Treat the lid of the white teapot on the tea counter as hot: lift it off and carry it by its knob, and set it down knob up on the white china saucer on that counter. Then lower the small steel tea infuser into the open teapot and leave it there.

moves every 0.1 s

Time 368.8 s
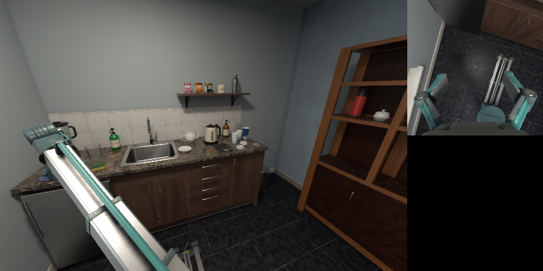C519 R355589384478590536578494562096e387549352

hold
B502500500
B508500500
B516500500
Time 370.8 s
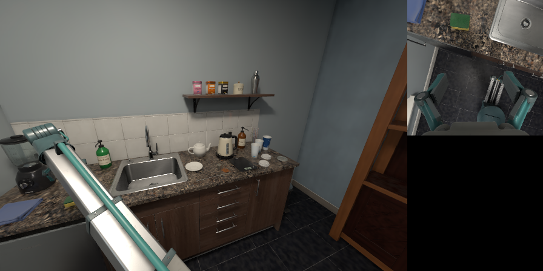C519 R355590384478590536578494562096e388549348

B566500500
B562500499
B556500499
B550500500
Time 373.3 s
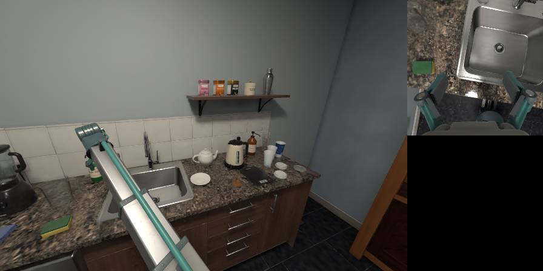C519 R382593408480588544586494551096e408554367

R553506548504507501500
R553506548504507501500
R552506549503507501500
R552506549504507501500
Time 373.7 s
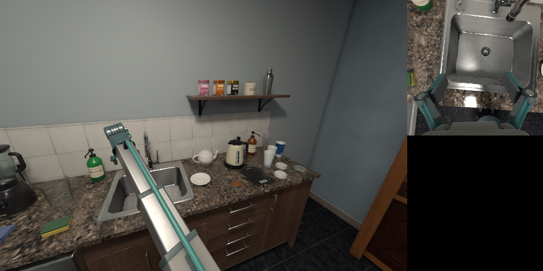C519 R397594422482586548589493545096e423557379

R552506549504507502500
R552506548504507502500
R552506548503507502500
R552507548503507501500
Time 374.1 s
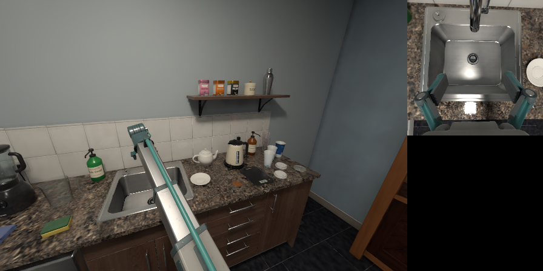C519 R417597441484583553593494537096e438560391

R552507549503507501496
R552507549504507501500
R552507549504508501491
R552507548504508501500
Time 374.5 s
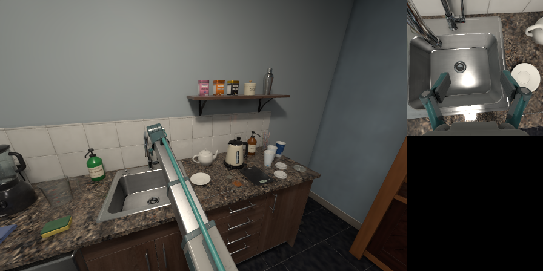C519 R435599458488581558596494528087e452563404

R552507548504507501493
R552507549504507502500
R552507549503507502494
R552507549503507502500
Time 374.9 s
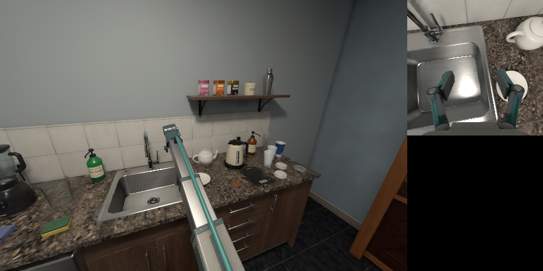C519 R452602474491578561598495520076e465566417

R552507549504507501494
R552507548504507501500
R552507549504507501494
R551508549503507501500
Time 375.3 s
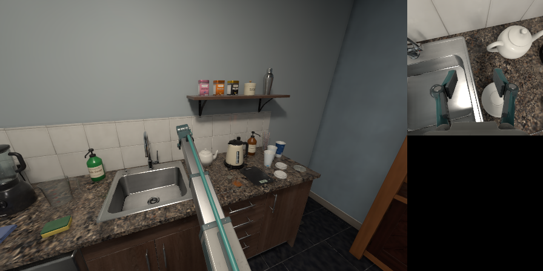C519 R470604491495576565599496512066e479569430

R551507549503507501494
R551507549504508502500
R552508548504508502494
R552508549504507502500
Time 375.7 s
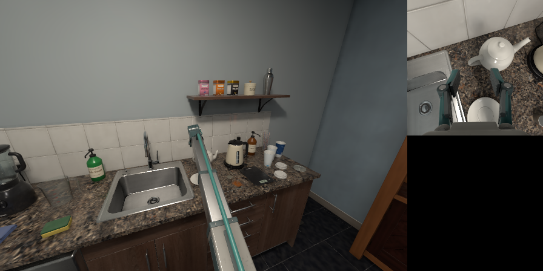C519 R487607508499573568600498503055e491573444

R551508548503507501495
R548507546503506501500
R544507542503506501500
R534505532503505501500
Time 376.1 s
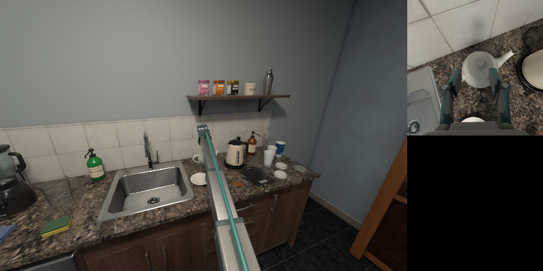C519 R503609523503571570600500496051e504576458

R524503522
R512501511501502500500
R505501505
hold
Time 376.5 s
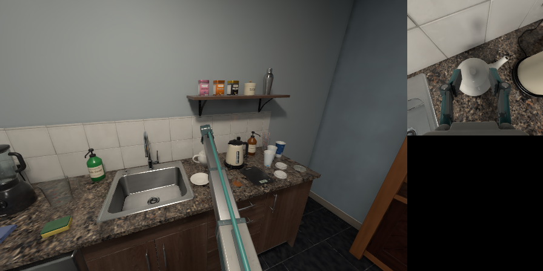C519 R508610527504570571600500494051e508577463

hold
hold
R499507502500500500497
R498514505500500500494
R496525510
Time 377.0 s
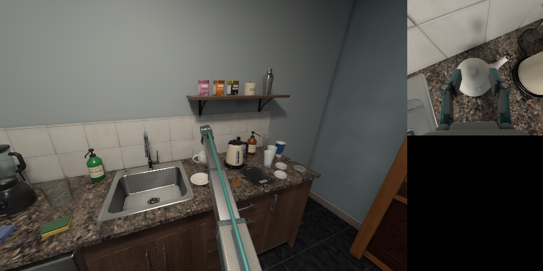C519 R508612528505570571600500494050e508579464

R495532513500499500500
R495532513500499500497
R497527511500499500495
R498521509
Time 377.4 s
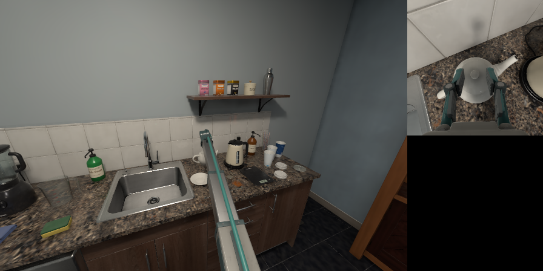C519 R506622532504570571600500494040e507588467

R500516507
R500510505
hold
hold
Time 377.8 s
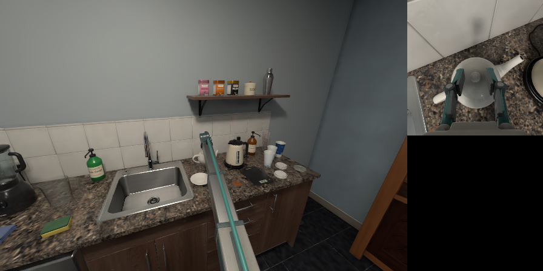C519 R506626534504570571600500495040e507592469

R500500500500500500460
hold
hold
hold
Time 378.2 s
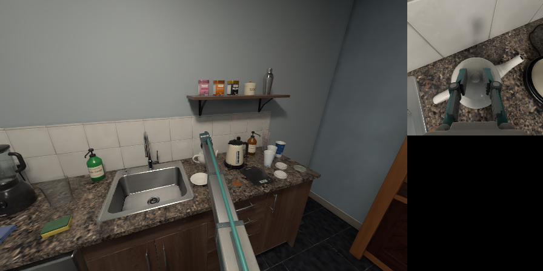C519 R506626534504570571600500495023e507592469

hold
hold
hold
hold
R500492500
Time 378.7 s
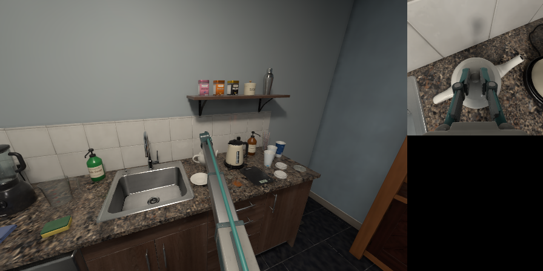C519 R506626534504570571600500495018e507592469

R500484498
R498474489
R496471477500499500500
R493480461
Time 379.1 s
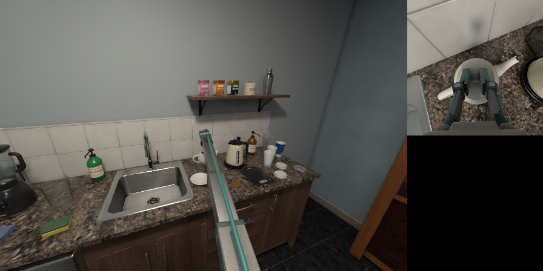C519 R506619531504570571600500495018e507586466

R492492448500498500500
R490504440
R490508437500498500500
R490511437500498500500
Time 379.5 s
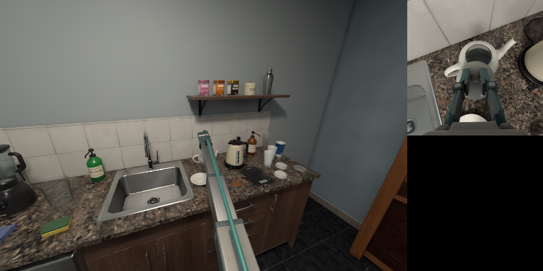C519 R503618513502570572600500497018e505585448

R491514439500498500500
R490520441500498500500
R490526443500498500500
R491533446499498500500
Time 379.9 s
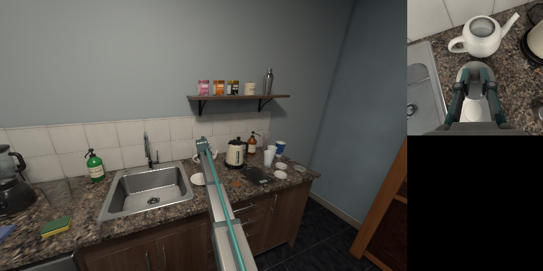C519 R499624492501570572600500499018e503591428

R492537450499498500500
R493539456499498500500
R493538462500498500500
R495531471
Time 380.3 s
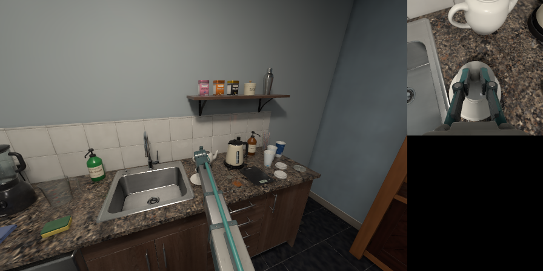C519 R497637476499570571600500501018e503603412

R497522480500499500500
R499512489
hold
hold
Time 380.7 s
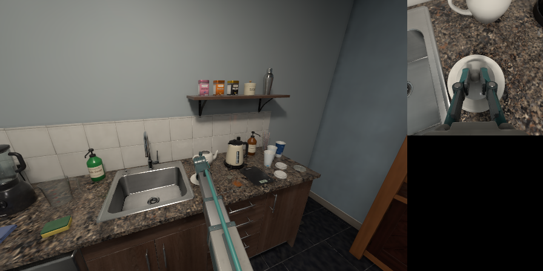C519 R496643471498570572600500502018e502608406

hold
R500508500
R500515500
R500521500
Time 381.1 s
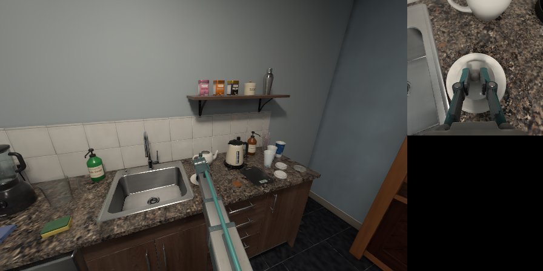C519 R496646471498570571600500502018e502610406

R500520500
R500517500
R500513500500500500521
R500508500
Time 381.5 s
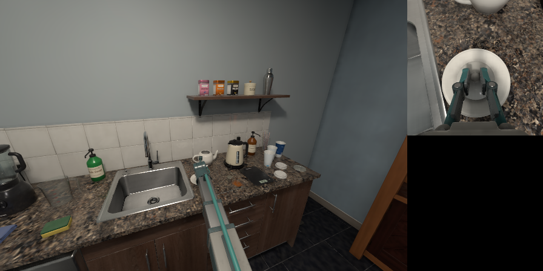C519 R496652471498570571600500502018e502615406

hold
hold
hold
hold
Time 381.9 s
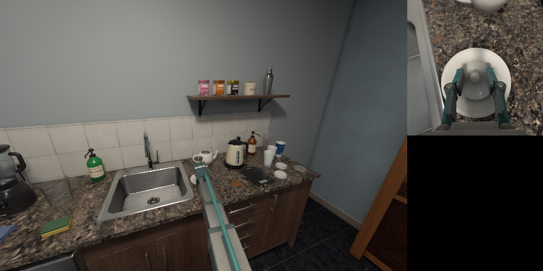C519 R496652471498570571600500502039e502616406

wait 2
R500492499
R501484497500500500503
R506470494
R513461490499502500506
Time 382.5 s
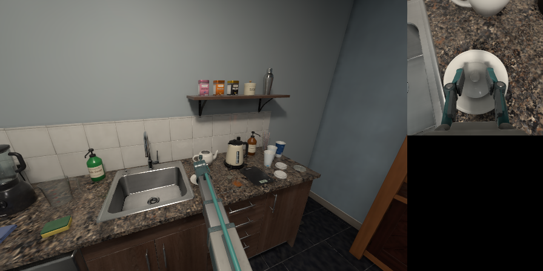C519 R496648470498570571600500502041e503612406

R525457486499504500500
R536458483499506500500
R544462481499508500500
R549464481499508500504
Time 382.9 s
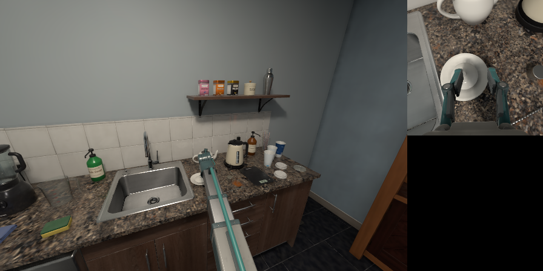C519 R507633465502571571600500497045e510599401

R553469483498509500500
R556475485498509500500
R559483488498509500500
R561491490498509500500
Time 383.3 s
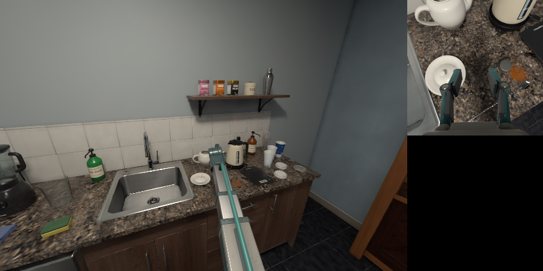C519 R525624460509572568599500486049e522591397

R559497493499508500500
R554502495499507500500
R542504497499505500500
R530504498499504500500
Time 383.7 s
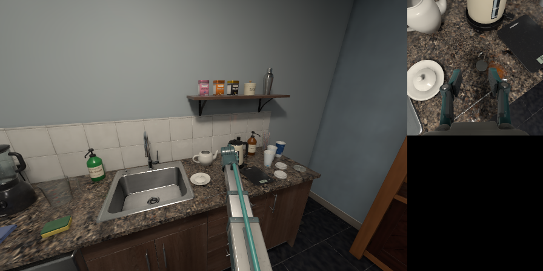C519 R544624458514573566598500478049e535590396

R516502499
R507501500
hold
hold
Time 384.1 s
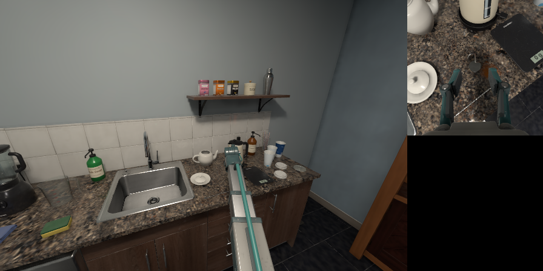C519 R548624457516574566597500476049e538591396

hold
hold
R501505504
R502511509
R504520518
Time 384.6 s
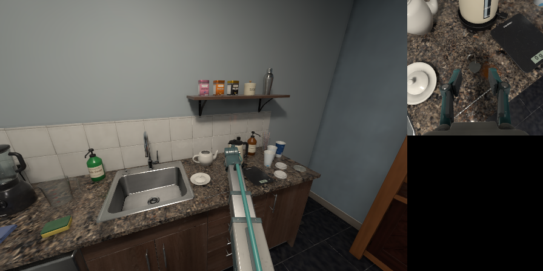C519 R548626459516574566597500476049e539592397

R506526524500500500497
R506528525
R506526523500500500495
R504521518
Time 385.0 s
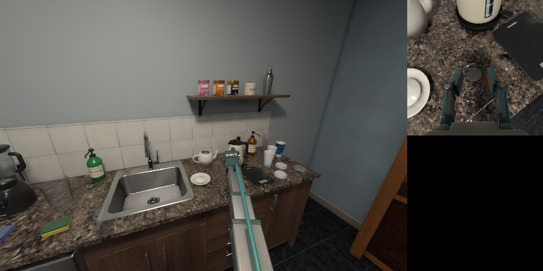C519 R550635466516574566597500476044e540599405

R503515514
R502509508
hold
hold
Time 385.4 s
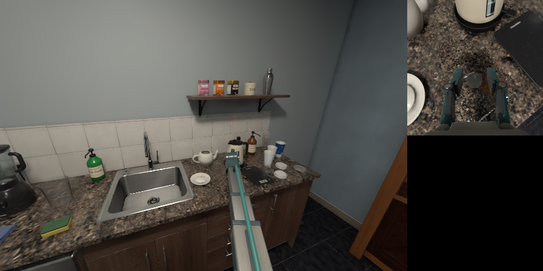C519 R551639470516574566597500476044e541602408

R500500500500500500460
R500500500500500500460
R500500500500500500460
hold
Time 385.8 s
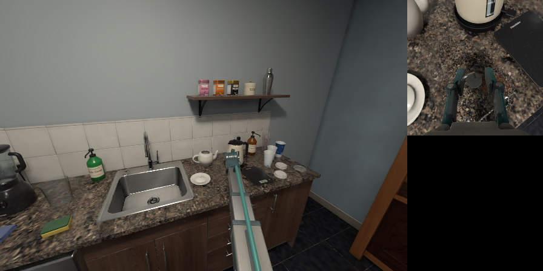C519 R551639470516574566597500476031e541602408

R500500500500500500463
hold
hold
hold
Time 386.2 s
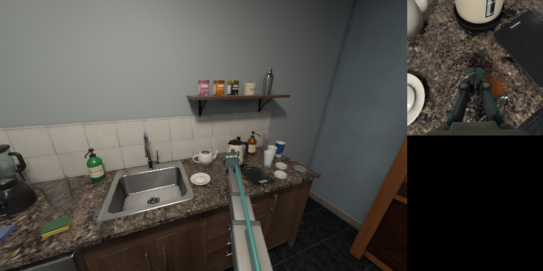C519 R551639470516574566597500476002e541602408

hold
hold
R500492500
R499482501
R496467506
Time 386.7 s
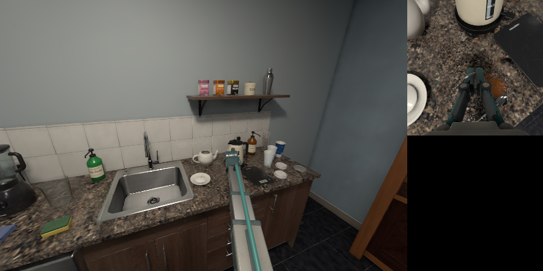C519 R551635470516574566597500476002e541600408

R491458513500499500500
R483455525500498500500
R475458536500497500500
R470461544500496500500
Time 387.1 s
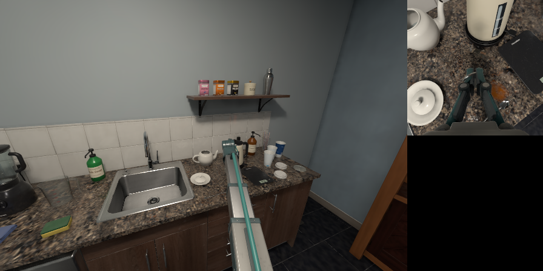C519 R545621479514574566598500478002e538588416

R468463547500496500500
R467464548501496500500
R467465548501496500500
R466470549501495500500
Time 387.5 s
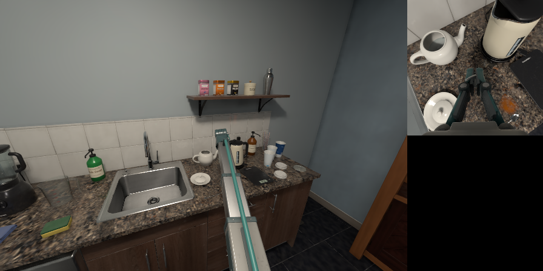C519 R534608495511574567599500483002e529576432

R465474550500495500500
R464481552500495500500
R463486554500496500500
R463494555500496500500
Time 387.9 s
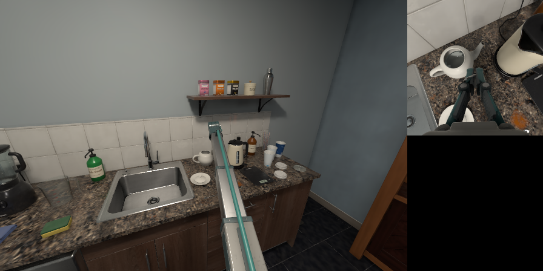C519 R522602513508574567599500488002e520569449

R463499555501496500500
R464503552501496500500
R467504547501496500500
R474504537500497500500
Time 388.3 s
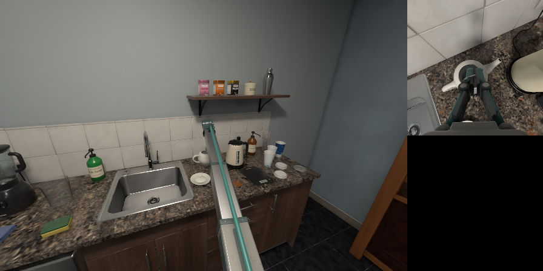C519 R510603530505574568600500493002e511569466

R481503526
R490502514500499500500
hold
hold
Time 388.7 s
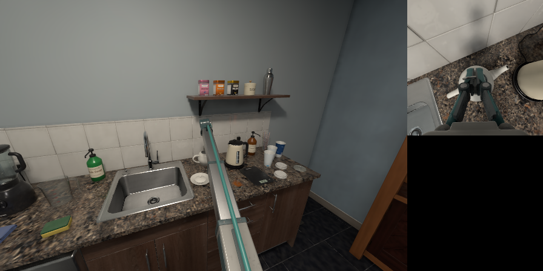C519 R506603535504574568600500494002e507569473

R500500500
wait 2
R500508499
R500517498
R500529497
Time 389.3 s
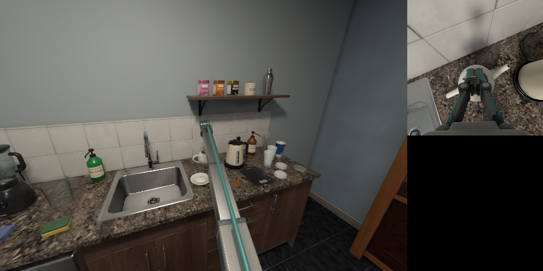C519 R506607535504574567600500494002e507571473

R500537498
R500543499
R500548500
R500548501
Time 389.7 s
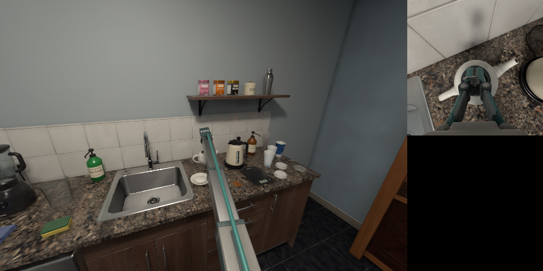C519 R506621535504574568600500494002e507583472

R500546500
R500536501
R500527500
R500518501
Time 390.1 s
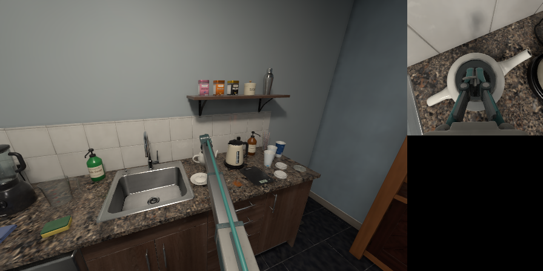C519 R506633535504574568600500494002e507596472

R500514500500500500522
R500511500
hold
hold
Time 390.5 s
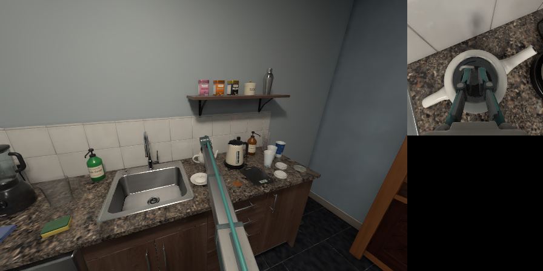C519 R506637535504574568600500494017e507599471

hold
hold
hold
hold
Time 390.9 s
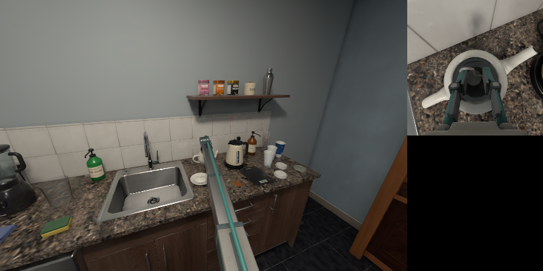C519 R506637535504574568600500494028e507599472

hold
hold
R500494495500500500503
R500487488500500500512
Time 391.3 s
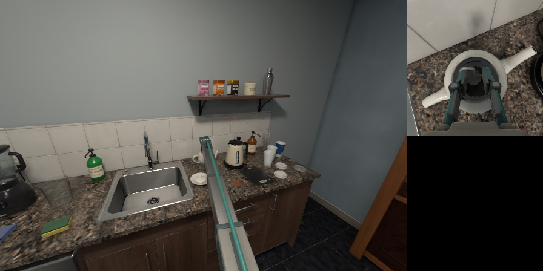C519 R506636534504574568600500494028e507599472

R499474478
R498465470500500500536
R498457464
R498452461500500500538
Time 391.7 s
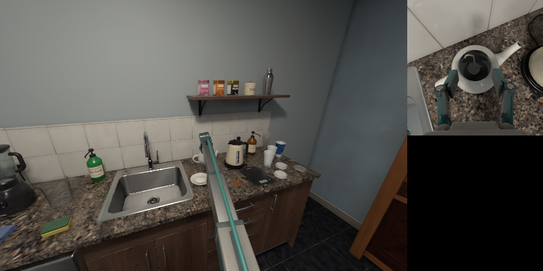C519 R506626526504573568600500494062e507590463

R498452462
R498455466500500500520
R498464474
R498475481
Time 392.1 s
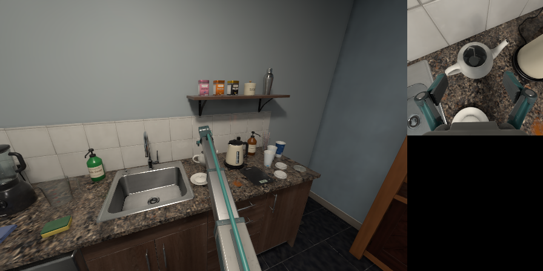C519 R505609513504573568600500494096e506576452

R499486490
hold
hold
R500500500
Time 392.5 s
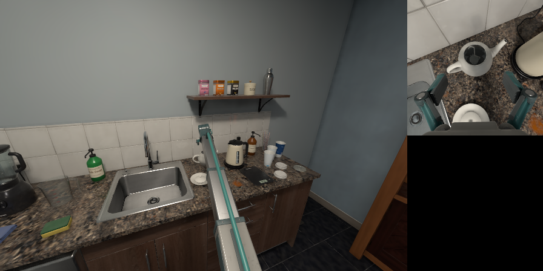C519 R505607511504573568600500494096e506573449

hold
hold
hold
hold
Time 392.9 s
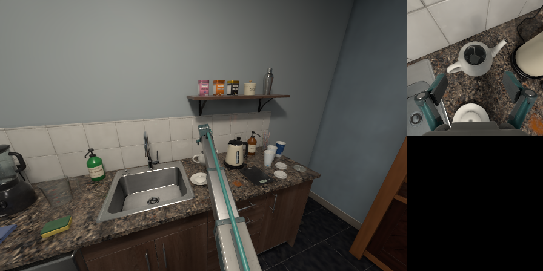C519 R505607511504573568600500494096e506573449

hold
hold
hold
hold
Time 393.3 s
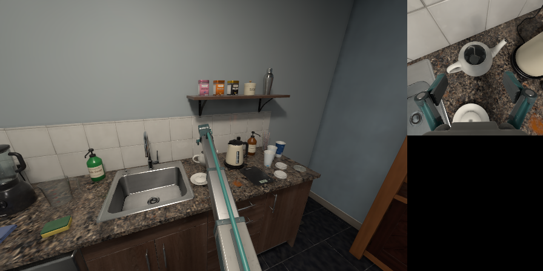C519 R505607511504573568600500494096e506573449

hold
hold
hold
hold
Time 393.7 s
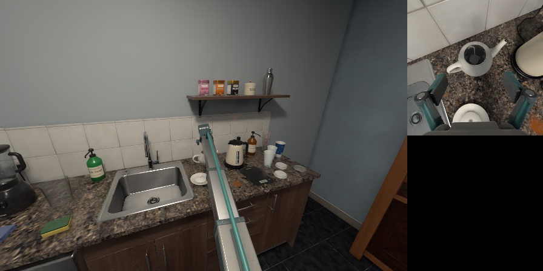C519 R505607511504573568600500494096e506573449

hold
hold
hold
hold
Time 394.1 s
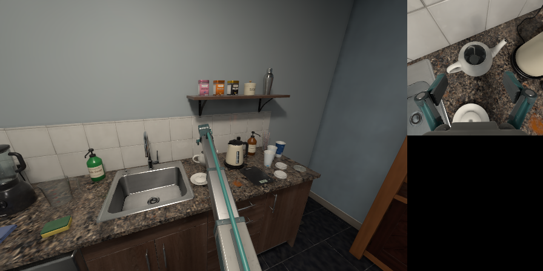C519 R505607511504573568600500494096e506573449

done
